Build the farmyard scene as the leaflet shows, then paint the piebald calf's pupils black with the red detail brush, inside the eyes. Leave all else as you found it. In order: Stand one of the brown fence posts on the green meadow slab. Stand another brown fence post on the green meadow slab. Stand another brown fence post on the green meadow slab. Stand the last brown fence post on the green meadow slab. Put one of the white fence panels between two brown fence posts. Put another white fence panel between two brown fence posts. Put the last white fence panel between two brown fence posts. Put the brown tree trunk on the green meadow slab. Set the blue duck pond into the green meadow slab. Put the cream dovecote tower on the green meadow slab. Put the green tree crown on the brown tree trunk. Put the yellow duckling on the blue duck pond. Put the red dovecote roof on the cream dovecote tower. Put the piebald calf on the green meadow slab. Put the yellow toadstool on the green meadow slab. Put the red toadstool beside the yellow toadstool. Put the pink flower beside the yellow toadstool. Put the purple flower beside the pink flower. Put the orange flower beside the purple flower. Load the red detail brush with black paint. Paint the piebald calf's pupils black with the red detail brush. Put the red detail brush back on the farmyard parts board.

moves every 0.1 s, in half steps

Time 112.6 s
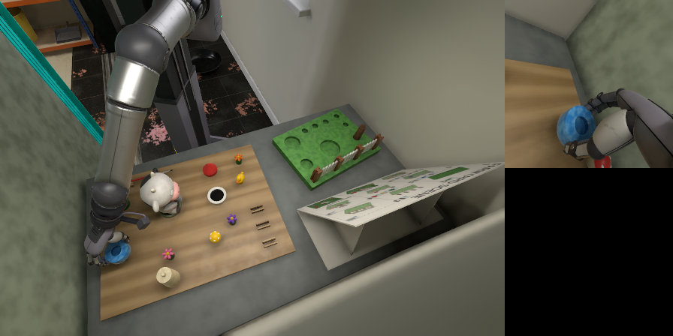C558 R414657285500600500437500422051t513507605i520570605m505570605r492534549e451563354

hold
hold
Ri500492499r500501499
R515482504500496500500
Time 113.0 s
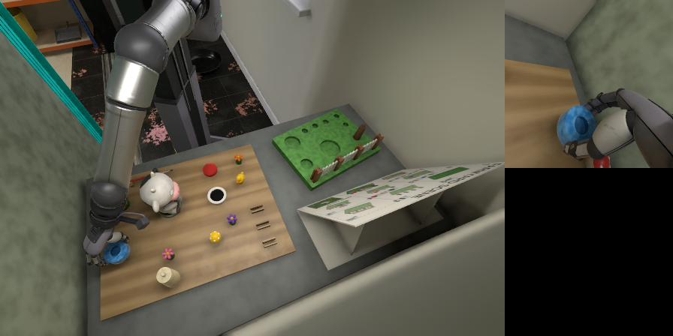C558 R413657285500600500437500422051t513507605i520570606m505570605r492535548e451562354

R542456504500488500500
R575442506500480500500
R603444509500474500500
R621460515500468500500
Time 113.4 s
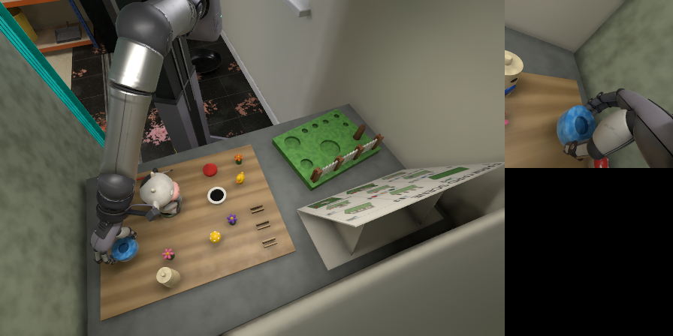C558 R424649285500600500445500416051t513507605i520570605m505570605r492536547e457554356

R629474521500466500500
R631486525500466500500
R632492531500468500500
R632496533500468500500
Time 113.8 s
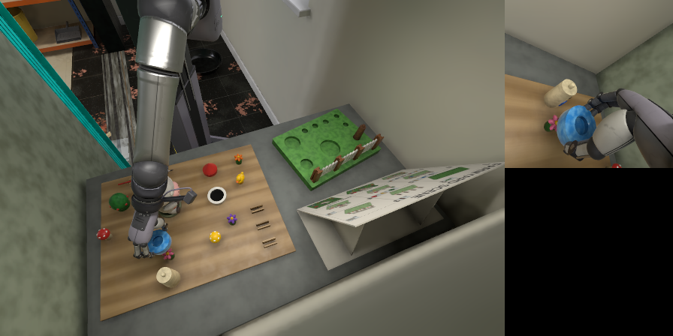C558 R446646289500600499463499407051t513507605i520570605m505570605r492536547e468547360

R631498535501468498500
R630498537501466498500
R628498535501466498500
R628498535501466498500
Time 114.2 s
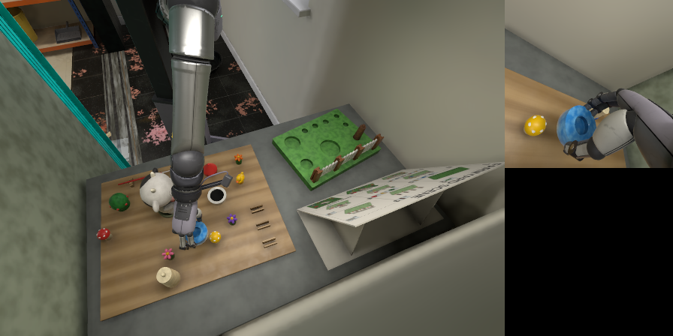C558 R469646294500600500483500402051t513507605i520570605m505570605r492536547e478544364

R630498537500468500500
R628498543500466500500
R623498552500466500500t502515499i498492500r500501499
R613498566501466498500
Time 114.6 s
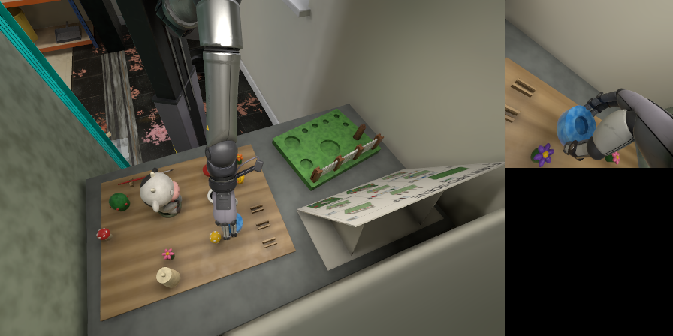C558 R489646300500600500500500400051t513507605i520570605m505570605r492536547e488543370

R603496579501464498500
R591498595501464498500
R579498608501466498500
R569498616501466498500
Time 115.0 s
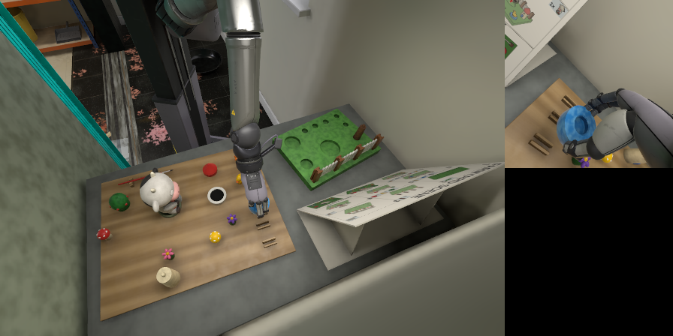C558 R507646314501600500522500402051t514507605i519570606m505570605r492536546e495539378

R563498619500468500500e541478563
R562498618500468500500e543482567
R561498620500468500500t499515499i500492499e540486570
R561498620501466498500e533486569
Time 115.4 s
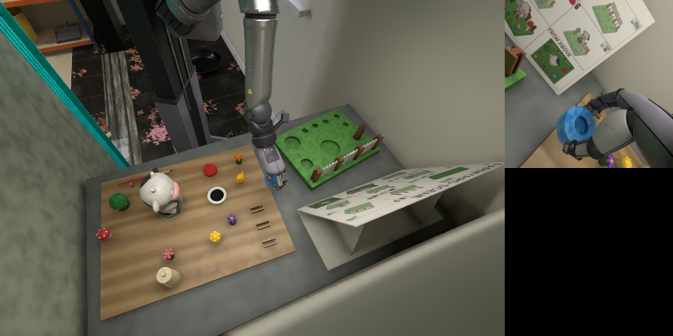C558 R520646337501600500543500410051t514507605i519570606m505570605r492536546e502536389

R561498620501466498500e530488570
R559500621501466498500
R557502622501468498500
R552510621500468500500
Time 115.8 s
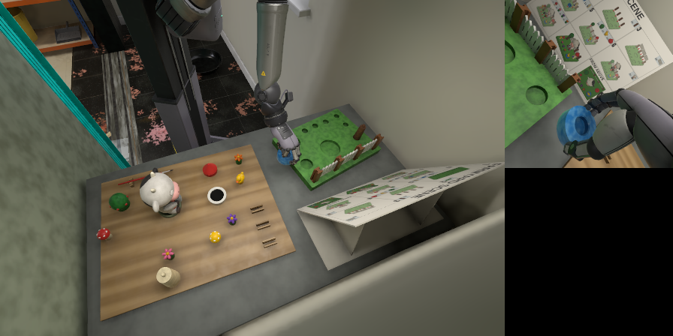C558 R531646357501600501560500420051t513507605i520570605m505570605r492536546e508535402

R547518622500468500500
R540534617500468500500
R533548609501470498500
R524546585501476498500
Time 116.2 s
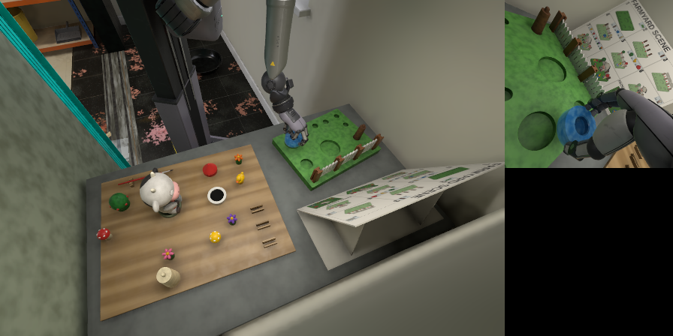C558 R538650375501600501573500431051t513507605i520570605m505570605r492536546e514538415

R513530550
R505512521
hold
hold
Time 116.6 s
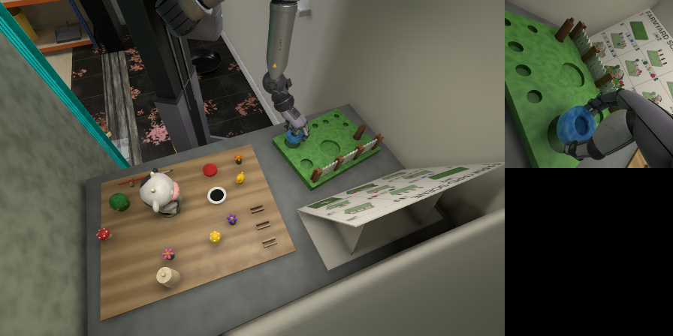C558 R541656384501600501578500438051t513507605i520570605m505570605r492536546e516542418

hold
hold
hold
R497498500
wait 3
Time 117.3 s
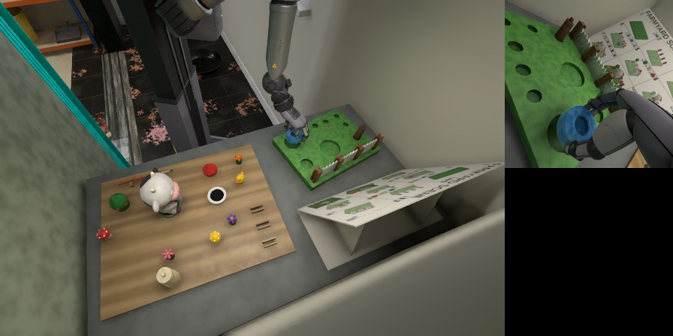C558 R541656384502600501578500438051t513507605i520570605m505570605r492536546e516542418

R499514502
R497528500
R497534500
R499530502
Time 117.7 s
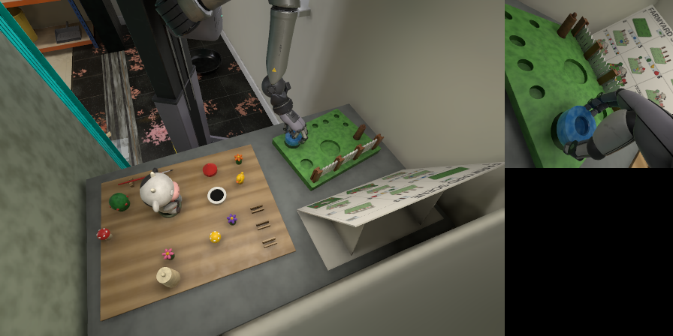C558 R540660383501600501578500438051t513507605i520570605m505570605r492536546e518545417

R499522502
R498518503500500500500
R499516502
R499514502t502515499m501493499
